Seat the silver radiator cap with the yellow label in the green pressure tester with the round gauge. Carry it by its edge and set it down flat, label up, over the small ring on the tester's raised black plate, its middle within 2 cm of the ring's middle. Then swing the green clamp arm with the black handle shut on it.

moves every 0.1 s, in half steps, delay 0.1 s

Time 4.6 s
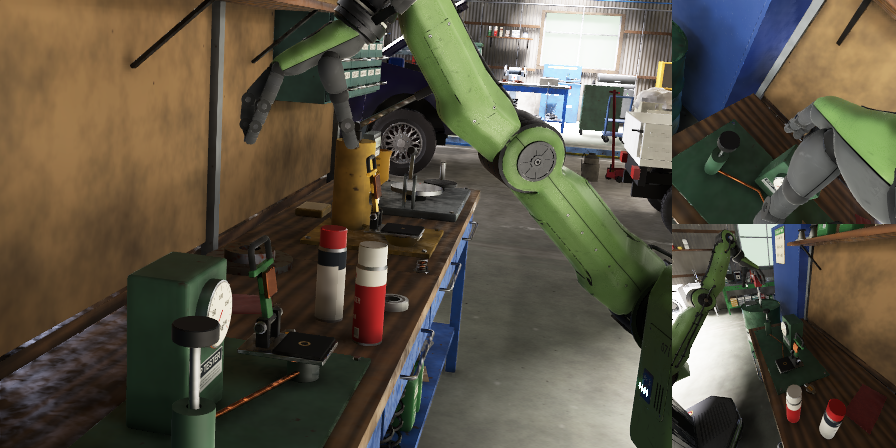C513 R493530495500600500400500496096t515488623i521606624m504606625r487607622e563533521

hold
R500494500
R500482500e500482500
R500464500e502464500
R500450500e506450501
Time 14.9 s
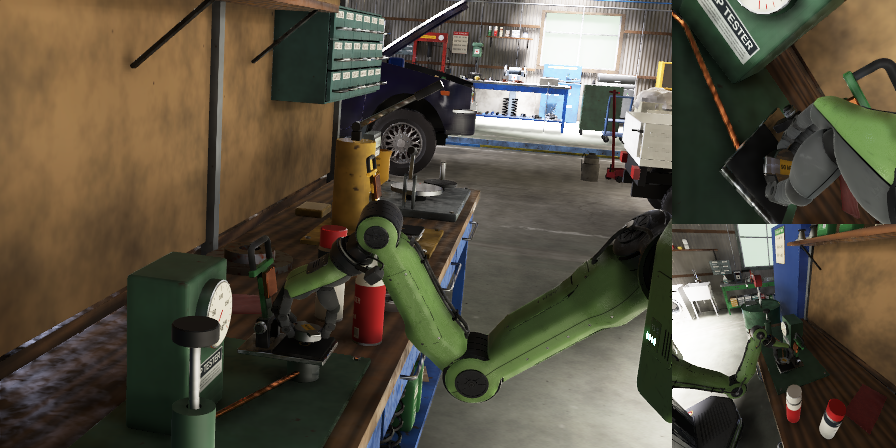C513 R496618574501596530400499506041t514518624i521572625m504575625r487573621e564628569

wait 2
R500502500
hold
Rt501517497i500490498m500494498
Rt500506499i500496499m500498499r500499500
Rt500499500i500501500m500501500r500501500
Rt500498500i500502500m500502500r500502500
Rt500497500i500503500m500503500r500504500
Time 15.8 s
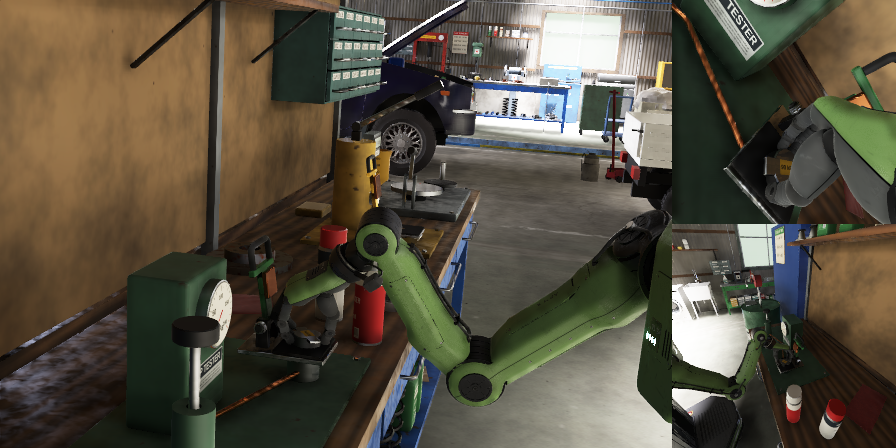C513 R496620574501595530400499506044t514516624i521573625m504576625r487574621e566629569

Rt500496500i500504500m500504500r500505500
Rt500494500i500511500m500506500r500509500
Rt501496500i500512500r500507500
Ri500512500
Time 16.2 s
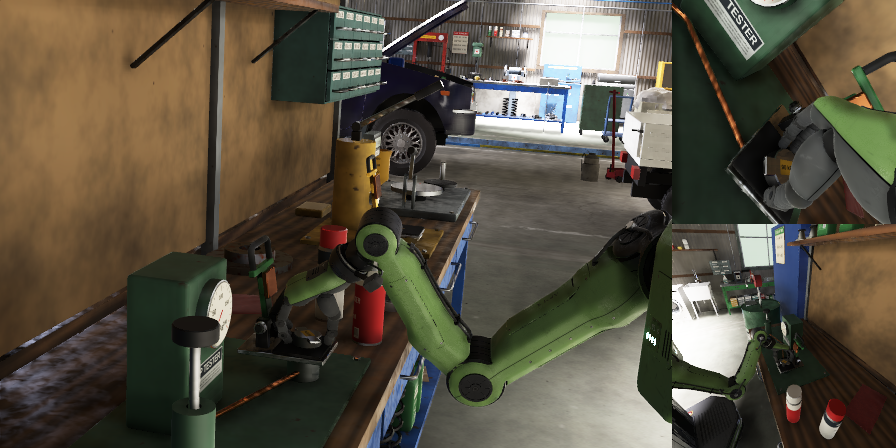C513 R497620574501595530400499506054t514511624i521580625m504581625r487581621e566629569

Rt501500500m500503500
R498498500
R502478498502498504500i500497500
R506452497505496509500i500495500
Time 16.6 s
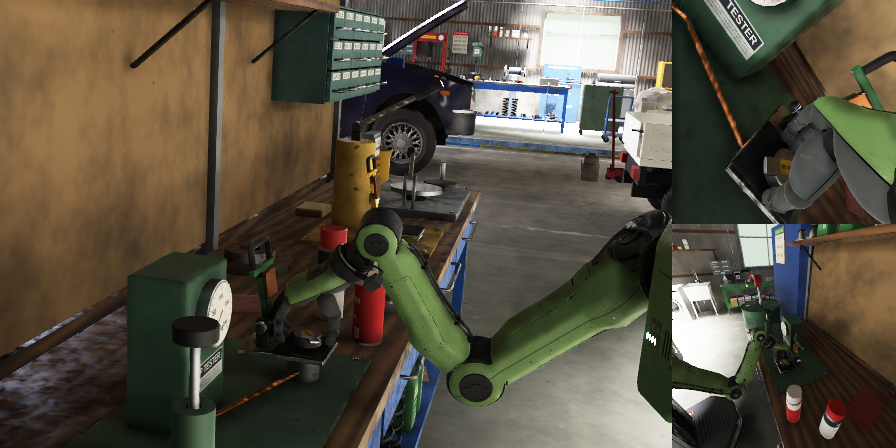C513 R497620575501596530400499507060t515510624i521588625m504582625r487584621e566629569

R505426494506494517500
R497412494506494523500m500499500
R485404493502496524500
R475404492498498522500
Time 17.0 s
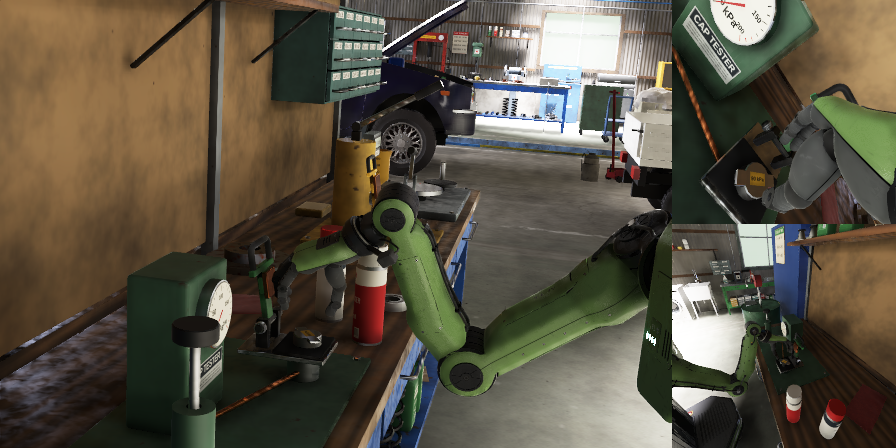C513 R496604574487594533401486502059t515510624i521584625m504584625r487584621e562625569

R473402491494502520500
R471404493490504517500
R460416502485510513500
R445432513479514506500
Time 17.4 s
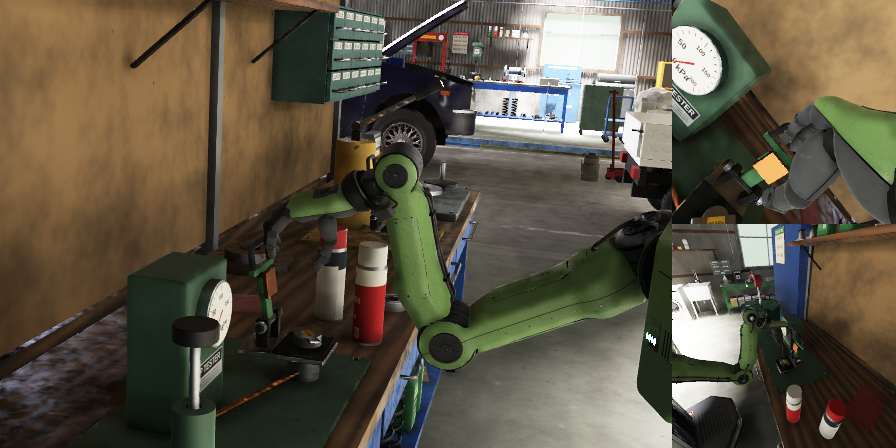C513 R489584572475593528404473505058t515510624i521584625m504583625r487584621e553613567

R436462522476518500500
R439490526476520496500
R454520524482516494500
R470538517490510497500
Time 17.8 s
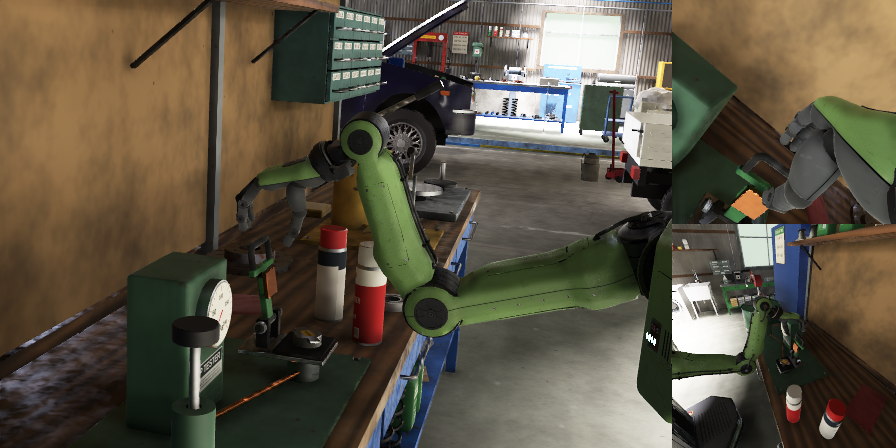C513 R477578576479597515405476522058t515510624i521584625m504583625r487584621e546600567

R483544510
R489538507500502500500
R496524504
hold
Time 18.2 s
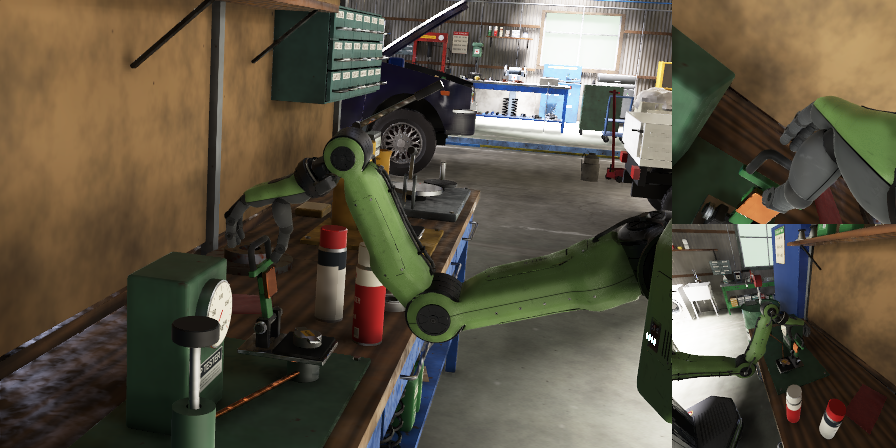C513 R473586578481597514406478526058t515510624i521584625m504583625r487584621e548603568

hold
hold
Rt500505500i500495500m500495500r500495501
hold
Rt500505500i500495500m500495500r500495500
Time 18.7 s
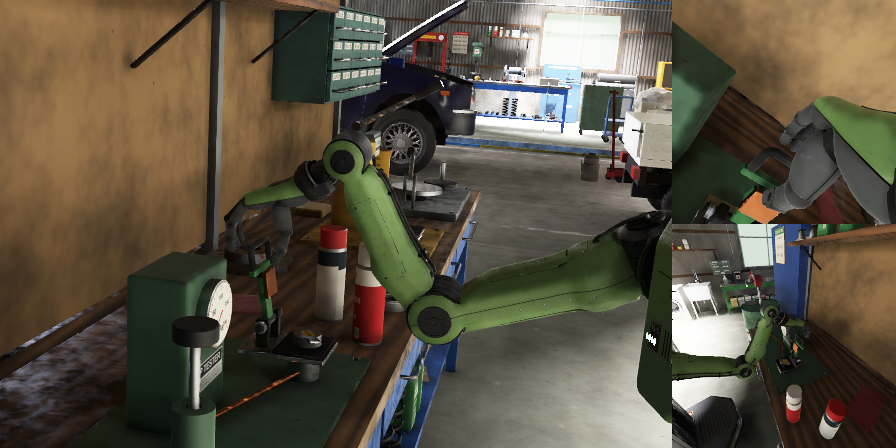C513 R474586578481597514406478526058t515510624i521584625m504583625r487584621e548604568

Rt500504500i500495500m500495500r500495500
Rt500504500i500495500m500495500r500495500
Rt500504500i500495500m500495500r500495500
Rt500504500i500495500m500495500r500495500
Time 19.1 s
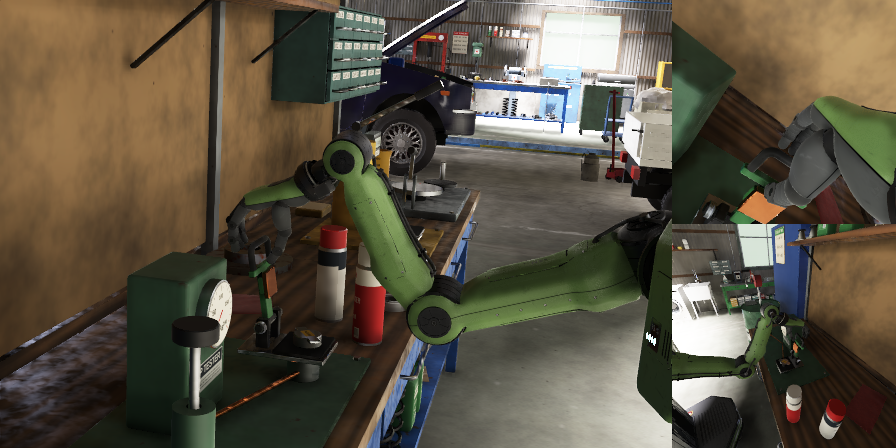C513 R474586578481597514406478526044t515517624i521576625m504575625r487576622e548604568

Rt500504500i500495500m500495500r500495500
Rt500504500i500495500m500495500r500495500
Rt500504500i500495500m500495500r500495500
Rt500504500i500495500m500495500r500495500
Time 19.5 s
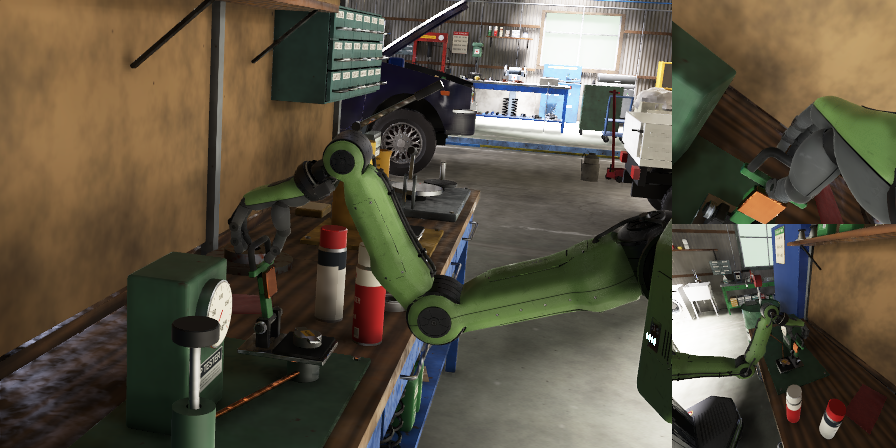C513 R474586578481597514406478526033t515521624i521570625m504569625r487570622e548604568

Rt499504500i500495500m500495500r500495500
Rt499505500i500495500m500495500r500495500
Rt500505500i500495500m500495500r500494500
Rt500505500i500495500m500494500r500495500
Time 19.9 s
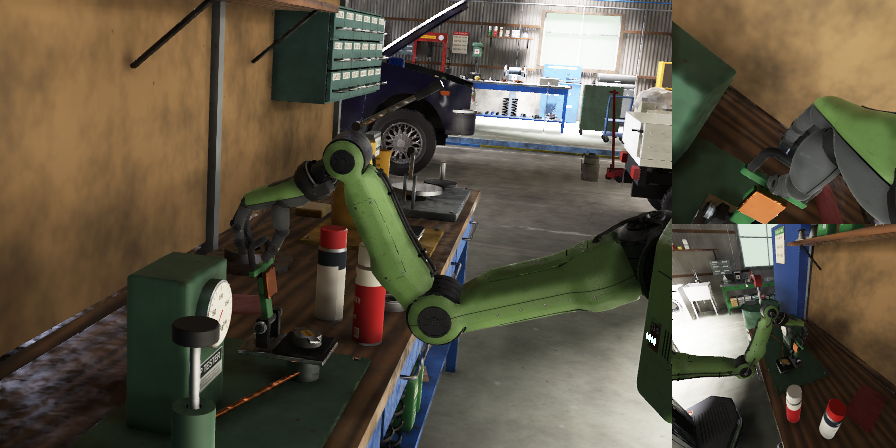C513 R474586578481597514406478526022t515526624i521563625m504563626r487564622e548604568

Rt500505500i500495500m500494500r500494500
Rt500505500i500495500m500494500r500494500
Rt500505500i500495500m500494500r500494500
Rt500505500i500494500m500494500r500494500
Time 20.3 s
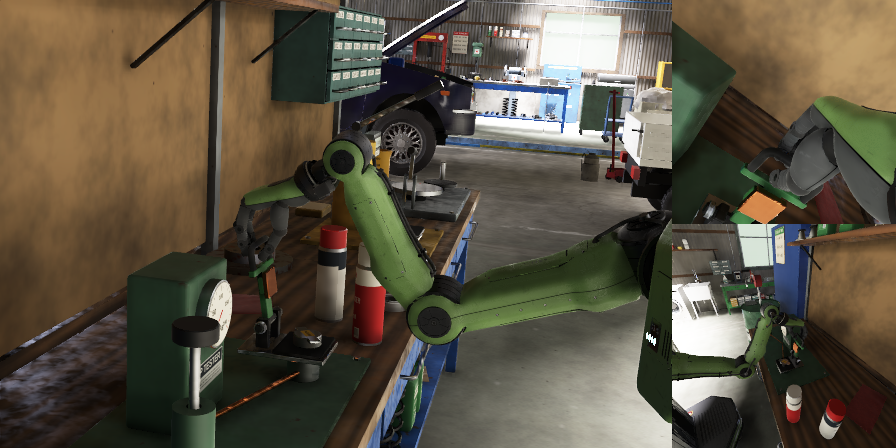C513 R474586578481597514406478526010t515532624i521557626m504556626r487557622e548604568

Rt500505500i500494500r500499499
Rt500505500
Rt500505500i500498500
R502498498t500504500i500497499m500499500
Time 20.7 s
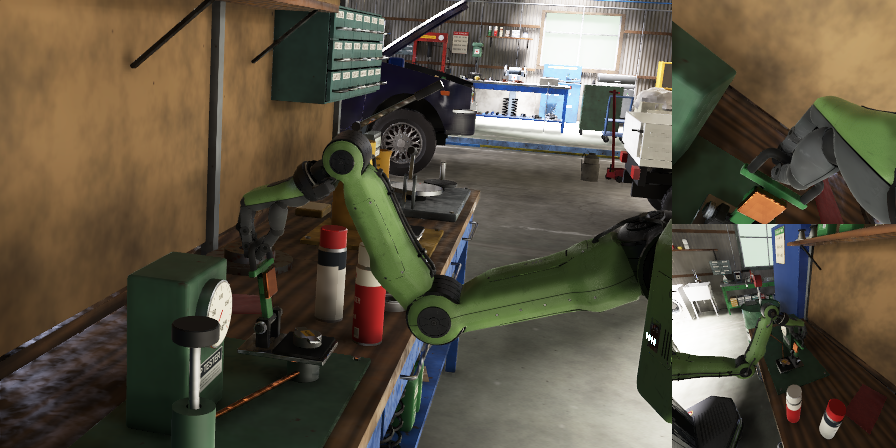C513 R473586578481597514406478526000t515538625i521553626m504550626r487554621e548604568

R504500498t501508497i500491497m500497498r501499500
R506498499t502515493i499487495m501495497
R508498499502500502500t503522490i498484493m501494496r501498499
R512498497t502521491i498486494m500496498r500498499
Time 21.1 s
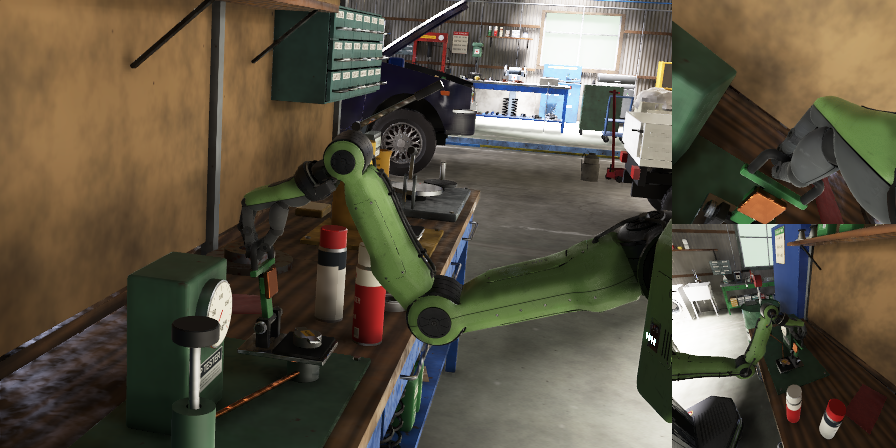C513 R474586578481597514406478526000t515539625i521551626m504548625r488554621e548604568

R516496496502500504500m500497499
R523496494502500504500
R529496493502500504500
R535498491501500506500
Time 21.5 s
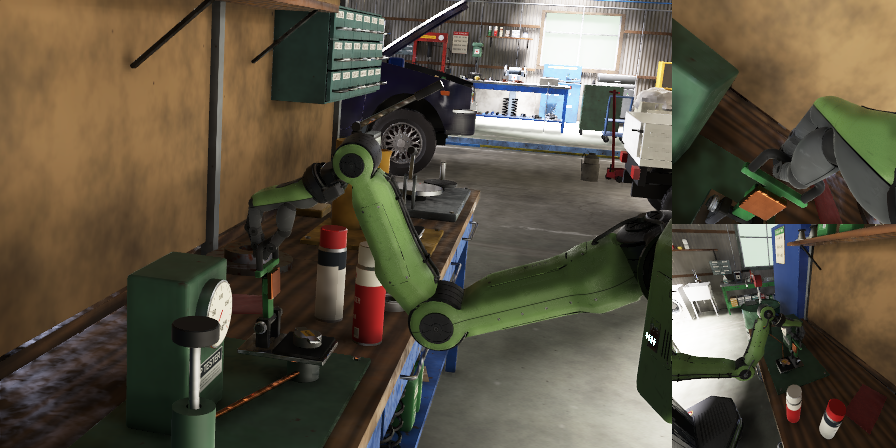C513 R476586577479597515406476526000t515540624i519550625m504546624r488552620e550606569

R539500490503500506500
R545502490503500508500
R549506489503500508500
R553512487503500508500
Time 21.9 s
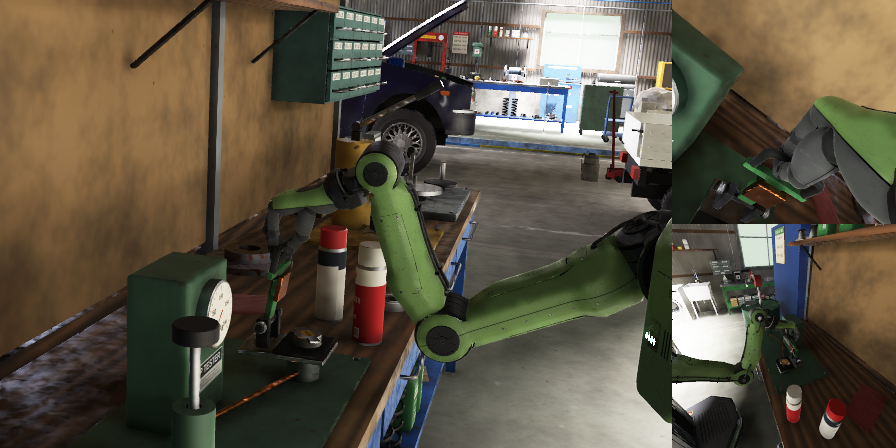C513 R484587575474595517408470525000t515540624i519550625m504546624r488552621e553612570

R555518487503500508500
R555524487501500508500
R554530485501500508500
R553536487501500506500t502519492
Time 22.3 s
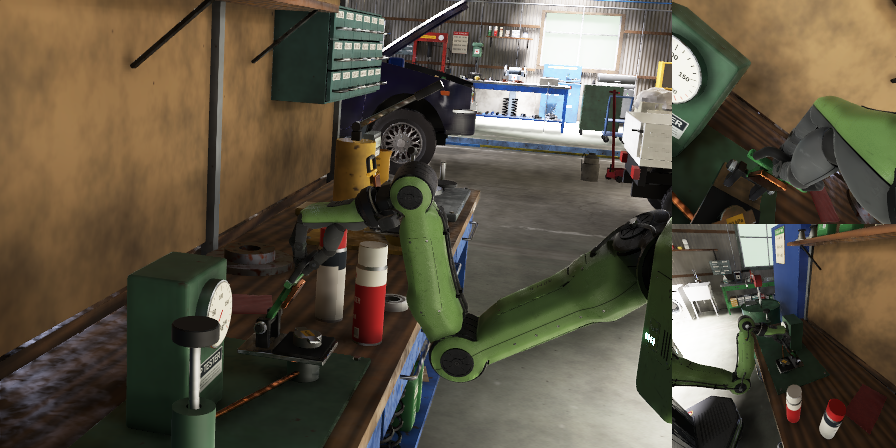C513 R494590573468593519410464525000t515541624i519550625m504546624r488552621e560621572

R551544487502498504500
R545550488502498504500
R539552490r500498499
R531552491500498502500t501519492
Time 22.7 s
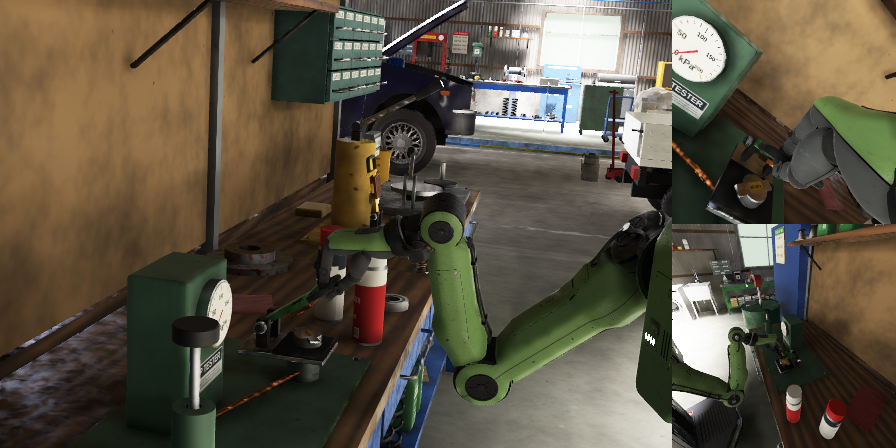C513 R504599571463591520412459524000t515541624i519550625m504546624r488553621e572632575

R523552492498498500500
R518548496t502519492
R512546497
R508534497498498500500
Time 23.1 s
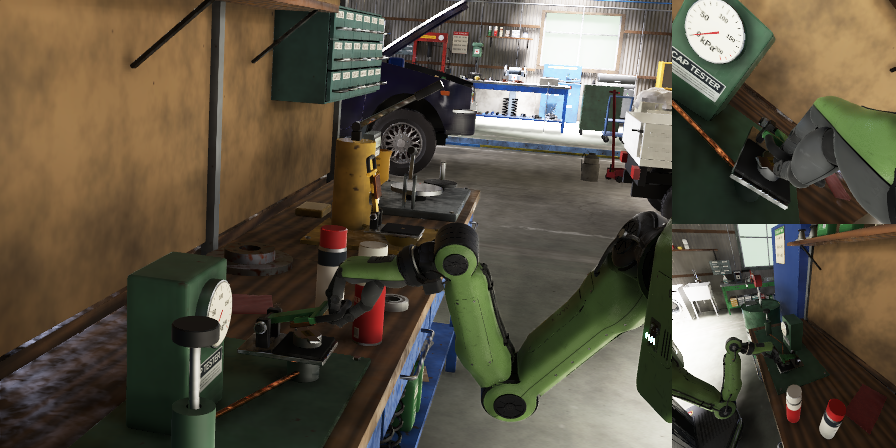C513 R509612569462591519412458523000t515542623i519552626m504547624r487553621e583639577

R504516496m500497498r500499500
R504500496t502522491
R502506496i501486494
R502506498t502520492r501497499
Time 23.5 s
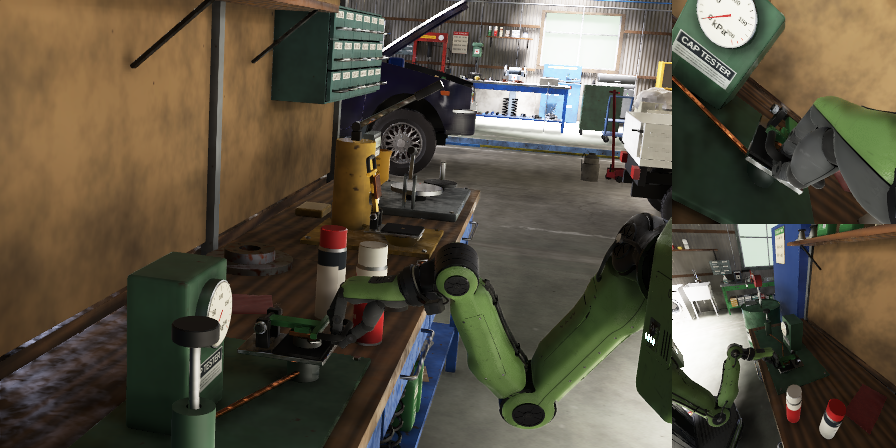C513 R510618569462591518412459522000t515540624i519550625m504546624r487553621e590642578

Ri501484493
Rt502518492
hold
R502504500t503519492r500499500
Rt501510497i502491497m500498500
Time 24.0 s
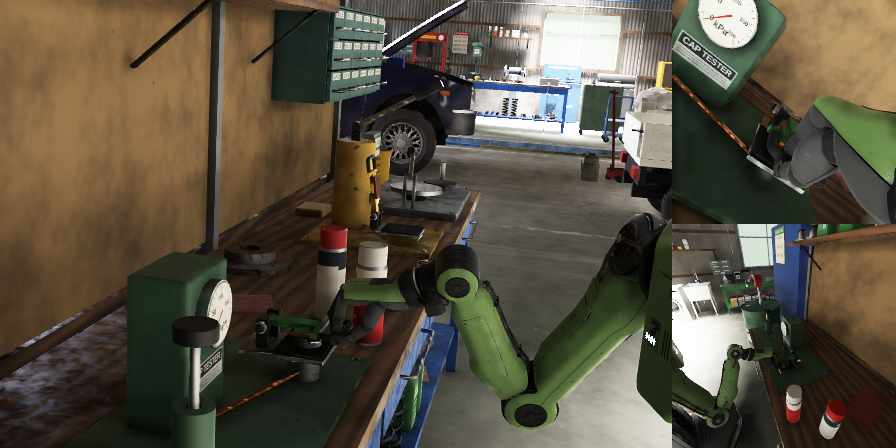C513 R510619569462591518412458522000t515541624i517551625m504546624r488552621e591642578

Rt500500501i500499500m500500501r500500499
Rt500498500i500501500m500502500r500502500
Rt500497500i499502500m500503499r500503500
Rt500496499i499502499m500504499r500504500
Rt500492500i499509499m499513501r500508500
Rt500484500i500517499m499518501r500513500
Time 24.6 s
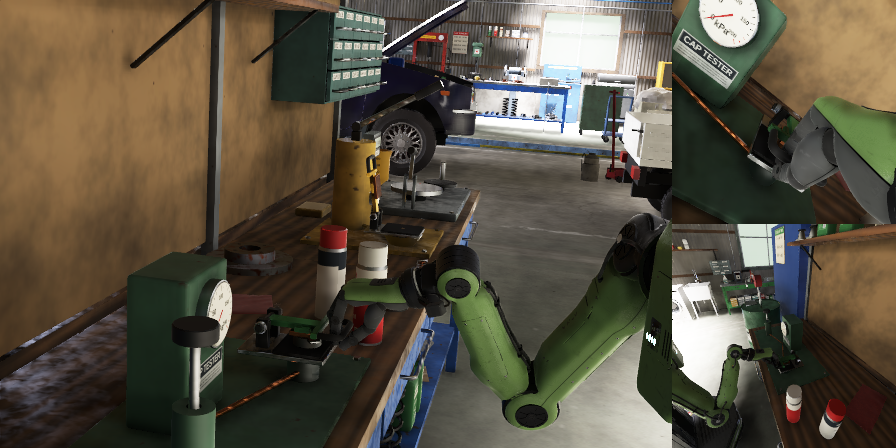C513 R510619569462591518412459522000t515538624i516554626m504549623r488555621e591642578

Rt500487501i502515500m500514501
Ri502509500m500511501r500509500
Ri504502500m501510502
Ri502500500m501511502
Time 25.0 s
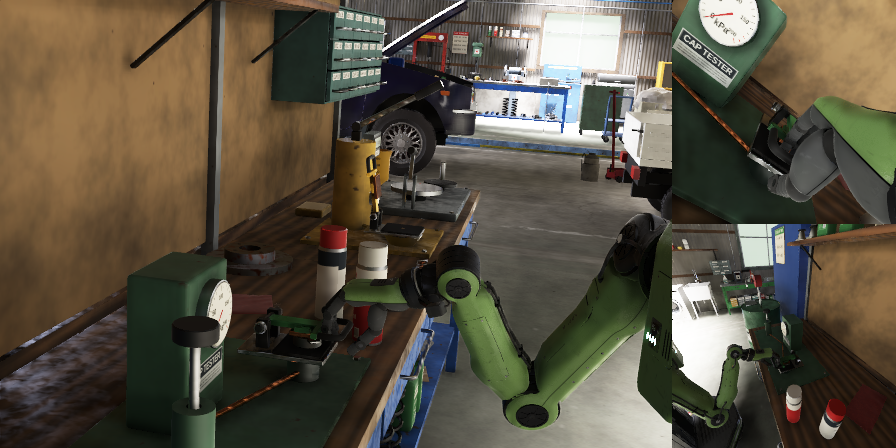C513 R511619569462591518412459522027t515524625i517570625m503562624r488568621e591642578

Ri503500500m501512502
Rm501513502
Rm501514503
R496494498500500500500m500515503
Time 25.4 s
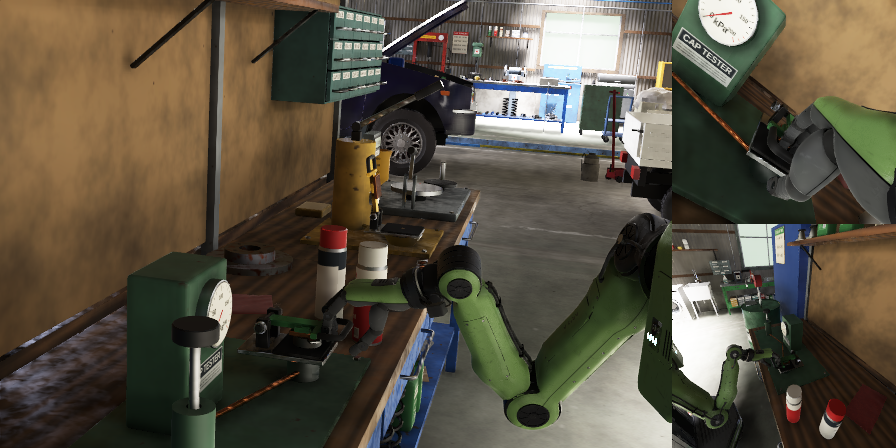C513 R511619569462591518412459523029t515523625i521570625m504564623r488571621e592642579

R498486496m500515503
R503476494m500515503
R507466493
R507454493500500500500
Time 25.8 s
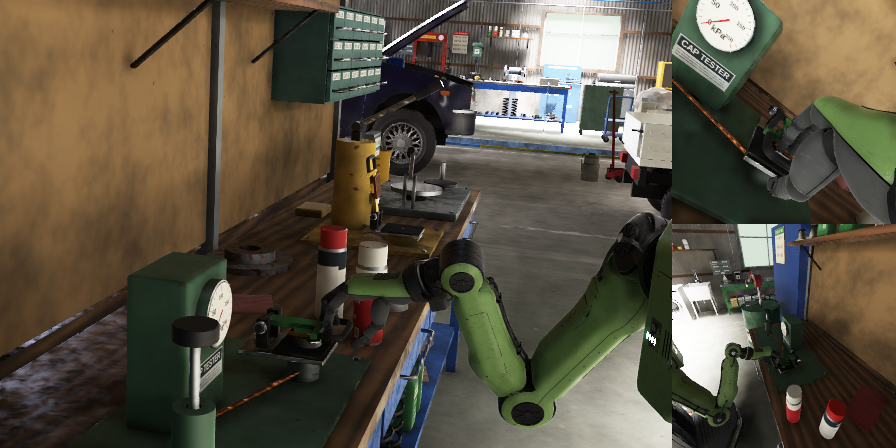C513 R512616569462591518412459523036t515523625i521570625m505578626r488571621e590641578

R499448494498502504500m499495499
R490444497495504506500m499491499
R488444499495504508500m500491499
R490450499497502508500m500495499
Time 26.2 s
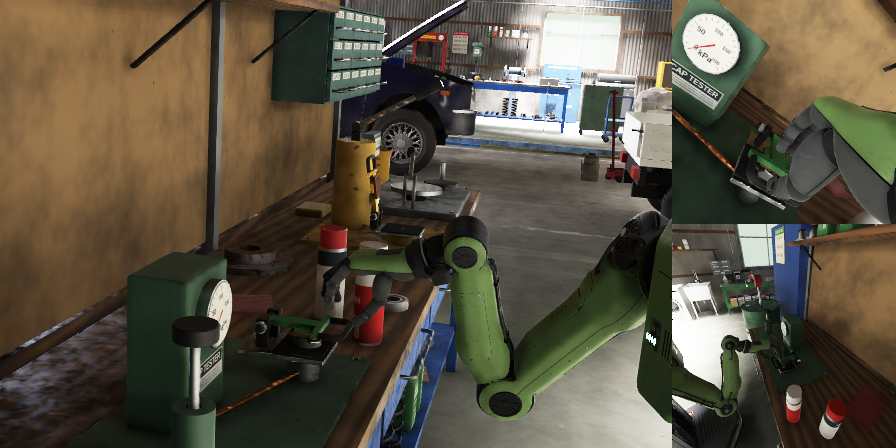C513 R511606568460590517413457525035t515523625i521570625m504575626r488571621e580637576

R494464499497502506500
R498478500
hold
hold
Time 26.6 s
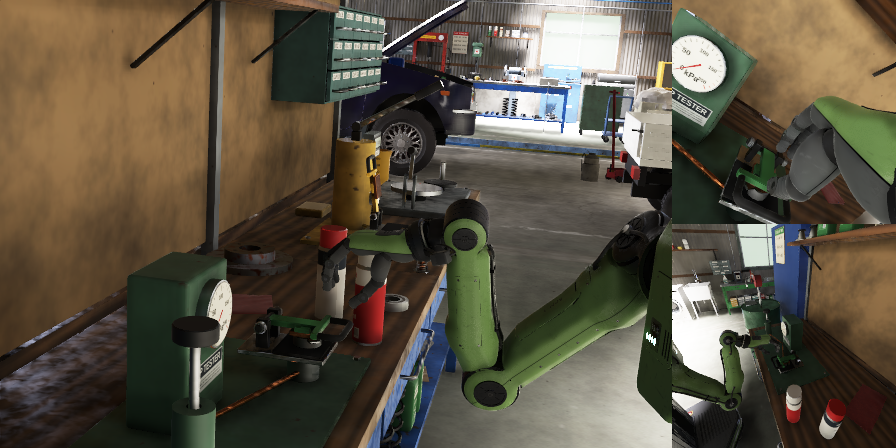C513 R510598568457589516415454527032t515523625i521570625m504570625r488571621e573633575

hold
hold
hold
hold
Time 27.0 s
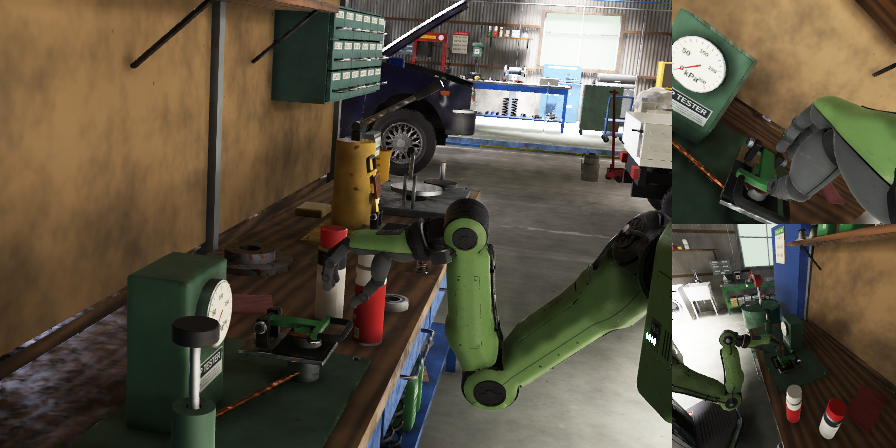C513 R510598568457589516415454527032t515523625i521570625m504570625r488571621e573633575

hold
hold
hold
hold
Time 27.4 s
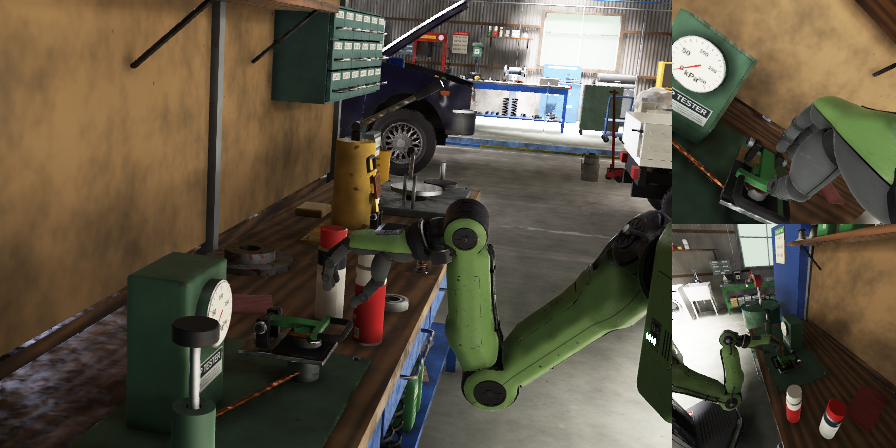C513 R510598568457589516415454527032t515523625i521570625m504570625r488571621e573633575

done
